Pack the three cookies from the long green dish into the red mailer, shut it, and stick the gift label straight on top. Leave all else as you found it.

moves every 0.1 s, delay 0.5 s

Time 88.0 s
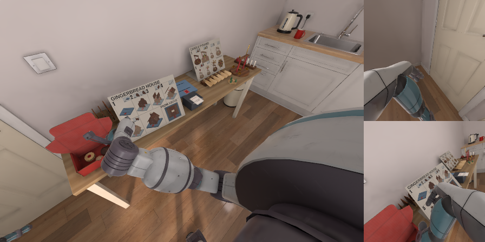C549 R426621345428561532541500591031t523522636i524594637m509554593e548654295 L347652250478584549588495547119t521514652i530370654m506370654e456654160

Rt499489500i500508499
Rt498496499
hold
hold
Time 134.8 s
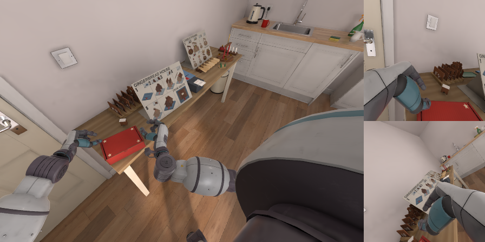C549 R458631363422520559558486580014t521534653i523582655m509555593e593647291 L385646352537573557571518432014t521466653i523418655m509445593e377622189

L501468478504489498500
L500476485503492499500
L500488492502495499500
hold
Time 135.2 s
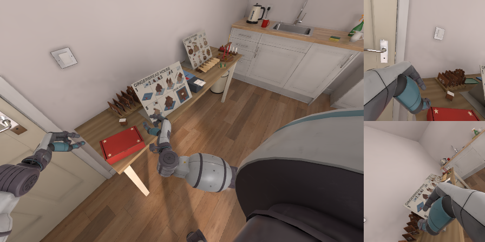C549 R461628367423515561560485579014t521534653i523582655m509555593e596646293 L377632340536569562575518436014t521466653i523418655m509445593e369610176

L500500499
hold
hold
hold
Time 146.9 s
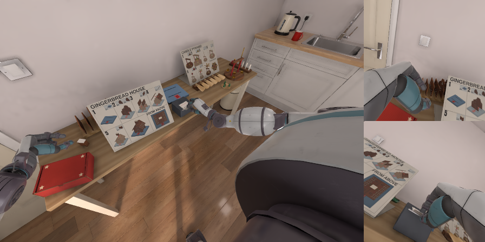C549 R516658425452565559459424550000t521548653i529567655m506568655e637588326 L377619332528564571584519449014t521466653i523418655m509445593e374613167

R496474505
R497473505
R499472501
R502472497e506470506
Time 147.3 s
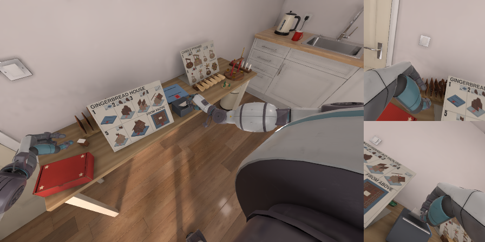C549 R515650426452565559459424550000t522552653i530568654m505567655e638584327 L377619332528564571584519449014t521466653i523418655m509445593e374613167

R504474495e506467506
R504480495e505475503
R503491497e503487501
R501497499
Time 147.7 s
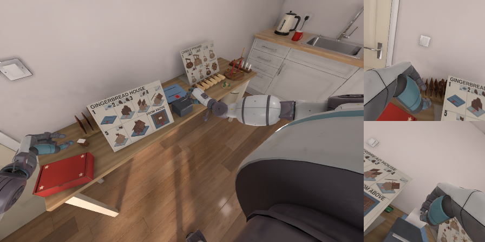C549 R514639428452565559459424550000t522552653i530568655m505566654e639577329 L377619332528564571584519449014t521466653i523418655m509445593e374613167

hold
hold
hold
Rt499507498 B500502499
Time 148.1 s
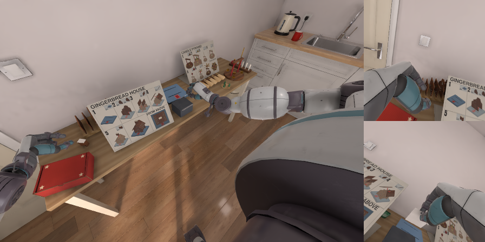C549 R515630426452565559459424550000t522552653i530568655m505566654e642566331 L376619332528564571584519449014t521466653i523418655m509445593e374613167

B499505498
B499508498
B499511497
B499514496
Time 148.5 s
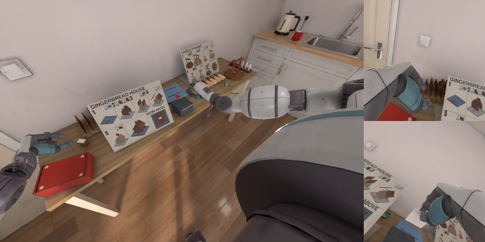C549 R515629426452565559459424550000t522552653i530568655m505566654e642564331 L377619332528564571584519449014t521466653i523418655m509445593e374613167

B498517494
B498519493
B497522492
B497525492
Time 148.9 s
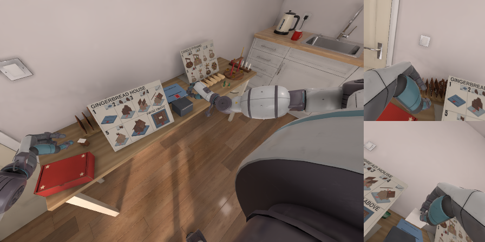C549 R515629426451565559459424550000t522552654i530568655m505566654e642564332 L376619332528564571584519449014t521466653i523418655m509445593e374613167

B497527491
B497529490
B497531489
B496534489
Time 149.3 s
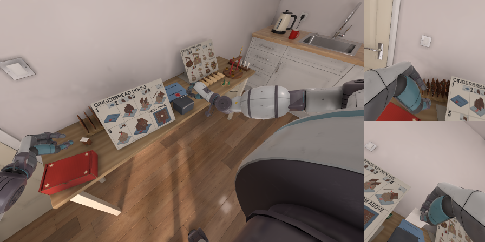C549 R515629426451565559459424550000t522552654i530568655m505566654e642564332 L376619332528564571584519449014t521466653i523418655m509445593e374613167

B496535489
B496537488
Rt498507497 B496538487
B496539487
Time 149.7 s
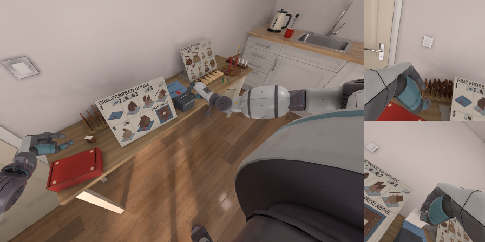C549 R515629426451565559459424550000t522552654i530568655m505566654e642564331 L377619332528564571584519449014t521466653i523418655m509445593e374613167

B496539487
B496540487
B496541486
B496541486
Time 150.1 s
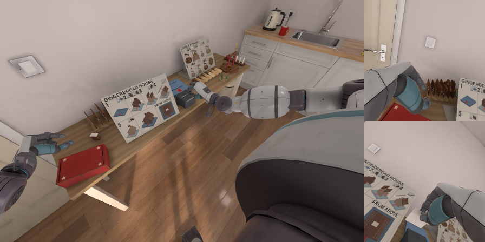C549 R515629426451565559459424550000t522552654i530568655m505566654e643564334 L376619332528564571584520449014t521466653i523418655m509445593e375613167

B496540486
B496540487
B496539487
B496539487
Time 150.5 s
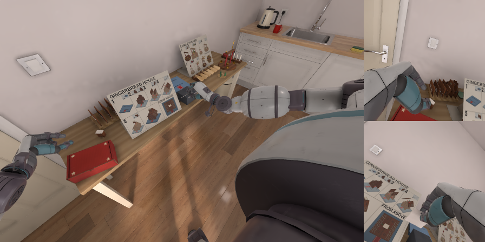C549 R515629426451565559459424550000t522552653i530568654m505566654e643564333 L376619332528564571584519449014t521466653i523418655m509445593e375613167

B496538487
B496536488
B496534489
B496533489
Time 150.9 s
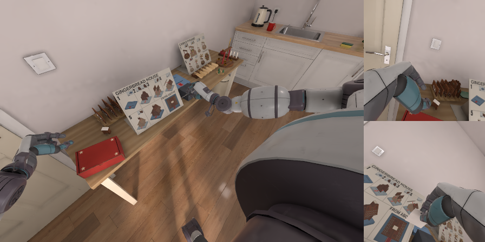C549 R515629426451565559459424550000t522552653i530568654m505566654e643564333 L377619332528564571584519449014t521466653i523418655m509445593e375613167

B496531489
B497529490
B497527491
B498524492
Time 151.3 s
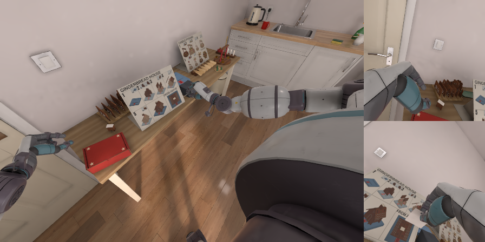C549 R515629426452565559459424550000t522552653i530568654m505566654e643564333 L377619332528564571584519449014t521466653i523418655m509445593e375613168

B498521493
B498519494
B498516495
B498513496
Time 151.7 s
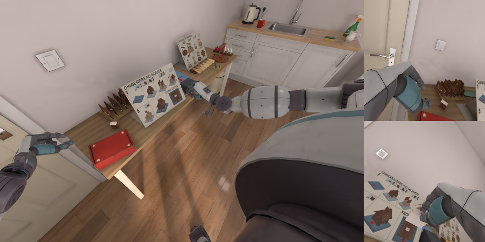C549 R515629426451564559459424550000t522552653i530568654m505566654e643564333 L377619332528564571584519449014t521466653i523418655m509445593e375613167

B499510497
B499507497
hold
hold
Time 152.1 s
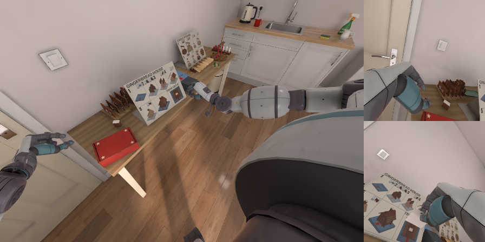C549 R515629426452565559459424550000t522552653i530568654m505566654e642564331 L377619332528564571584519449014t521466653i523418655m509445593e374613167

hold
R491502494 L498508505499502500500
R479503485 L495518510498504501500
R467505476500501501500 L492530517496508502500
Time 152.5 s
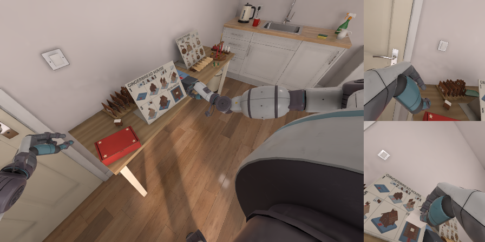C549 R515629426452565559459424550000t522552653i530568654m505566654e642564332 L377619332528564571584519449014t521466653i523418655m509445593e374613167

R458504471500502502500 L490536522495512502500
R453506467500502502500e482544499 L490538523494513502500
R450507465500501502500e478547499 L490535521495512503500
R450507463501501503500e474550498 L492527516497508502500
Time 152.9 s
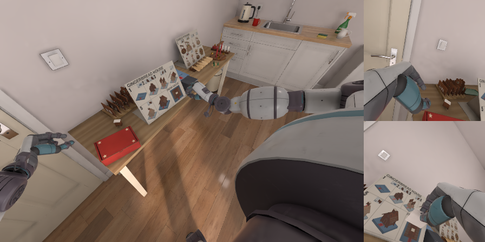C549 R514629425451564559459424550000t522552653i530568654m505566654e641566331 L376620333529565571583519448014t521466653i523418655m509445593e373613167

R450507462500502503500e470552496 L494520510498505501500
R450505463500502503500e465551495 L497509505
R449505463501502503500e461551494
R450508463500502503500e458551491
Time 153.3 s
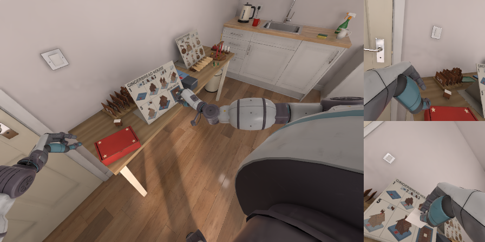C549 R495632412452564560462423551000t522552653i530568654m505566654e636581331 L373637342538571560573517434014t521466653i523418655m509445593e368609175

R450508463500502503500e456549489
R450506464501502503500e453546487
R450508463500502503500e450544484
R450507463500502503500e448541482
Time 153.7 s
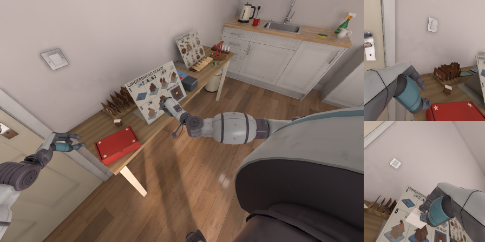C549 R476634398451562562466421552000t522552653i530568654m505566654e624603329 L371643346540573555568517429014t521466653i523418655m509445593e365606181

R450506464500502503500e447537481
R450507463500502502500e447533479
R450507464500501502500e447529479
R453506466501501502500e450524480
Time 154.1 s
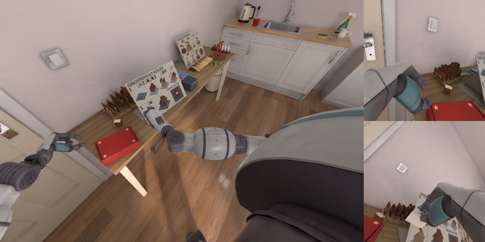C549 R452638381451559564472420553000t522552653i530568654m505566654e605623325 L371643345540573555568517429014t521466653i523418655m509445593e365606181

R458507470500501501500e455519481
R468504477500501501500e466512485
R479502484e477507490
R490502491i499493497m501496498
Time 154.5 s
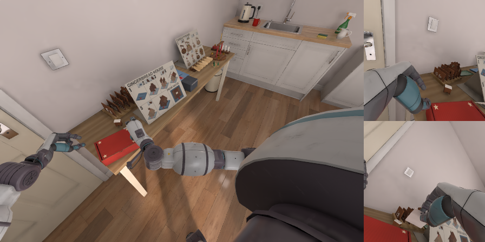C549 R434641367451558565476419554000t522552653i530568654m505566654e583640317 L371643346540573555568517429014t521466653i523418655m509445593e365606181

hold
hold
Rt499507498i500495498
R500502501 L501501501500501500500
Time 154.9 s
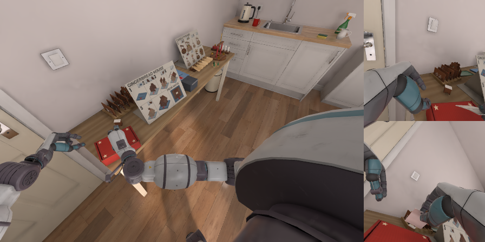C549 R415643355451556567479418553000t522552653i530568654m505566654e564648309 L371643346540573555568517429014t521466653i523418655m509445593e365606182

R500509502500499498500 L507503507500504500500
R500517503500498495500 L515506514500507500500
R501520503500498494500 L524509523500511499500
R502518502500499495500 L529511529500514499500e490487535
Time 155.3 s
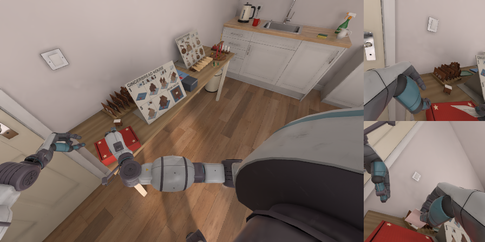C549 R413643353451556567479418554000t521551653i529567654m506566654e561649307 L371643346540573555568517429014t521466653i523418655m509445593e365606181

R502516500 L529512529501514499500e491487538
R502513498 L528513527501512500500e495492536
R503512495 L527515522500508500500e502502529
R503508495 L524513518e507509523
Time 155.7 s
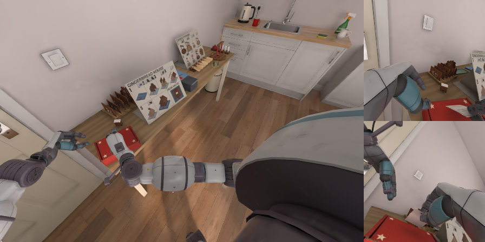C549 R413648354452558566474419553000t521551653i529567654m506566654e561649308 L376645350544573552563517424014t521466653i523418655m509445593e364606185

R502505497 L519512514500501500500e509512516
L516511511
R500500500 L511509507
L507507502
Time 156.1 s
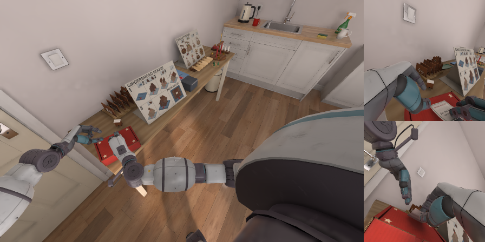C549 R414655353454560566472420553000t521551653i529567654m506566654e563649307 L388651361554572544547517414014t521466653i523418655m509445593e362602200

L504504499
hold
hold
hold
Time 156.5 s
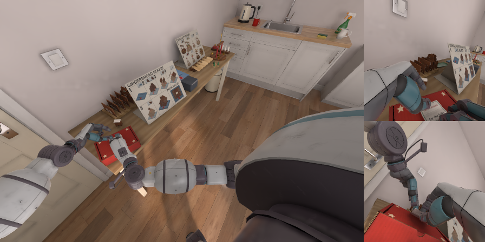C549 R415657352454560566472420553000t521551653i529567654m506566654e563649306 L396656367555572542546517413014t521466653i523418655m509445593e365606208

L499501501
L499505500
L500510500
L501512500
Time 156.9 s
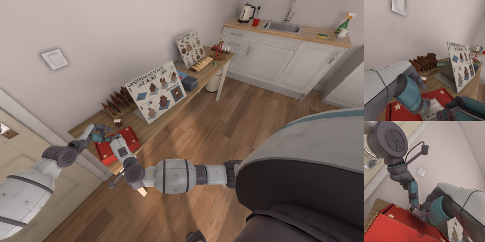C549 R415656352454560566472420553000t521551653i529567654m506566654e563649306 L398657367554572542546517413014t521466653i523418655m509445593e366608208

L501512500
L501512500t497501500
L501511500500500500500t495502500
Rt499509497i500494498m500495498 Lt492504501
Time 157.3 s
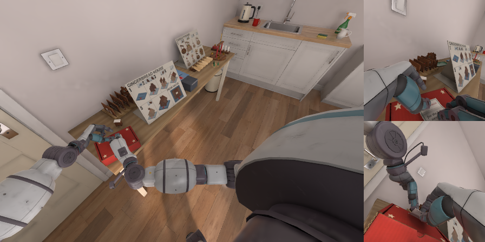C549 R415656352454560566472420553000t521551653i529567654m506566654e563649306 L397658367554572543546517413014t521466653i523418655m509445593e366608208

Rt499508497i500495498 Lt490505501
Rm500496498 Lt489506501
Lt487506501
Rt499509497i500494498m501496498 Lt486507501
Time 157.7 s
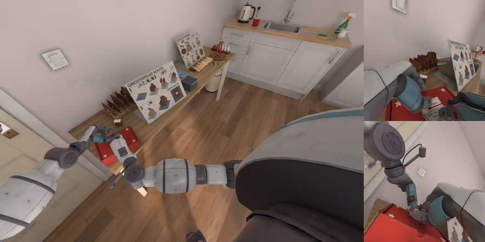C549 R415657353454560566472420553000t521551653i529567654m506566654e563649307 L397660367555572543546517413011t528463653i523418655m509445593e366609209

Rt499510497m501495498 Lt485507501
Rt499508497i500495498m500496498 Lt485508500
Rt500503499i500498499m500499499 Lt484508500
Rt500499500i500501500m499500500 L500510501t483509500
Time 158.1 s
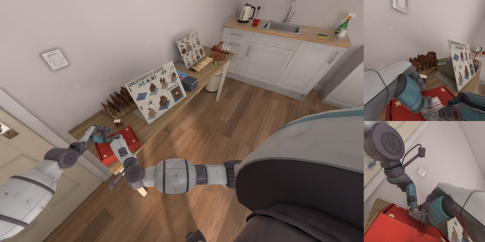C549 R415657353454560566472420553000t521551653i529567654m506566654e563649307 L397660367556571543546516413011t527462653i523418655m509445593e366608209

Rm500501500 L500509500t483509500
Rt500499500i500501500m500501500 Lt483509500
Rt500499500i500502500m500502500 Lt483509500
Rt499497500i500504500m500503500 Lt482510500
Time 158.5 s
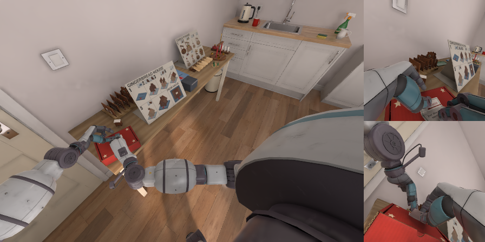C549 R415657353454560566472420553000t522551653i530567654m506566654e563649307 L397660367556571543546516413011t526463653i523418655m509445593e366608209

Rt499491499i500507500m500507500 Lt482510499
Rt499489499i500508501m500507500 L499510499t482510499
Rt499491499i500505501m500506500 Lt482511499
Rt499494499 Lt481511500
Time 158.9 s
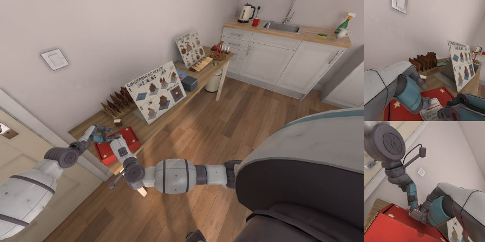C549 R415657353454560566472420553000t522549654i530568654m506567654e563649307 L397660367556571543546516413012t524464653i523418655m509445593e366608209

Ri500499500 L498510498
Rt500500499 L498510498t481510499
R500499498t500502500
R501499497t500503500
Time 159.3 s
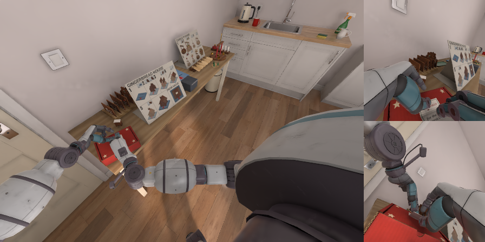C549 R415657353454560566472420553015t522539653i530576654m505574654e563649307 L398659367556571543546516413013t523465653i523418655m509445593e366609209

R502498496t499503500 L498510498t481510499
R504497494t500504500
R505497493e505499501 L499510498
R506497492t499504500 Lt485506499
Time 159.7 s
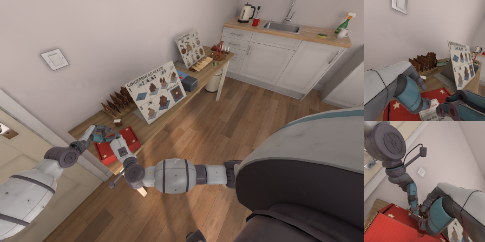C549 R414657353454560566472420553020t521535652i530576655m505576654e563649307 L398659368556571543546516413014t522465653i523418655m509445593e366609209

R507496491 Lt486505499
R509495489t498504499 L500511500t486503499
R515496487 L500510499t487501499
R522499488501499500500 Lt488501499
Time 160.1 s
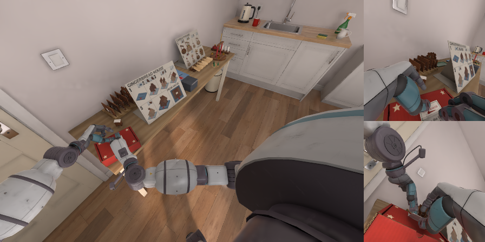C549 R416656351454560566472420553018t522538653i530576654m505576654e564649306 L397659367556571543546516413017t519469653i523418655m509445593e366608209

R526505491503498499500t501499500e529494500 Lt489500499
R526511493504497499500e530492503 Lt490500499
R524515495504497499500e528491503 L500510501t491500499
R520515496503497499500 Lt492499499
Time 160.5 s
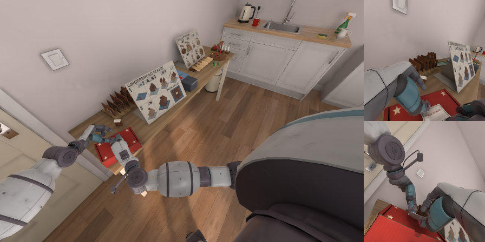C549 R419654347454560566472420553014t521541653i530576654m505576654e567649305 L397658367556571542546516413019t518470654i523418655m509445593e366608209

R511509499502499499500 Lt492499499
Lt493498499
Lt494498499
R499501501 Lt495498499
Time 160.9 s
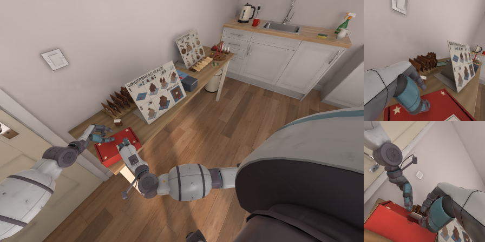C549 R430656343452557567469418548014t521541653i530576654m505576654e578647305 L397658367556572542546516413017t518469654i523418655m509445593e366608209

Lt495497499
hold
R499502502 Lt495497499
Lt495496499
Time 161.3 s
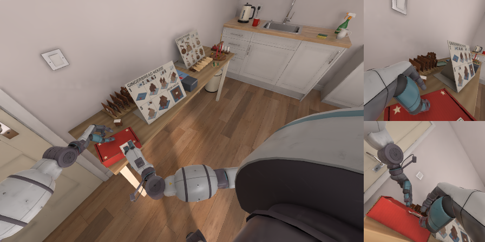C549 R434659342452556567468417545015t521541653i530576654m505576654e584645305 L397658367555572542546516413017t518468654i523418655m509445593e366608209

R499502502 L501510502t496496499
hold
hold
L500509501
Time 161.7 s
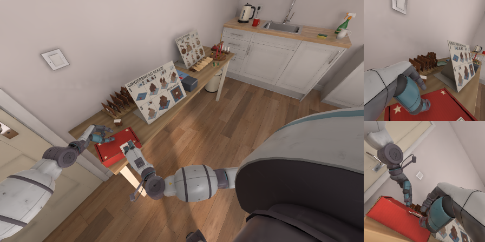C549 R434659342452556568468417546015t521541653i530576654m505576654e584645305 L397659367555572542546516412016t519468653i523418655m509445593e366608209

R499497502 Lt495500500
R499490502
R498484502 L501503501t495500500
R497482502 L500492501
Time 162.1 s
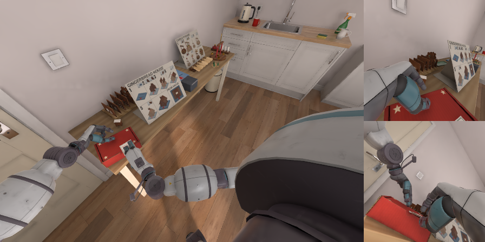C549 R434660342452556568468417546015t521541653i530576654m505576654e584645305 L397659367555572542546516413013t521465653i523418655m509445593e366608209

R495481504 L495483495501502503500t496501500
R491482505499500500500e491498508 L487478483501507507500t501501500
R485485507e485500509 L479482472501511509500t504501501
R480490510498501501500e479503507 L475486466501513511500
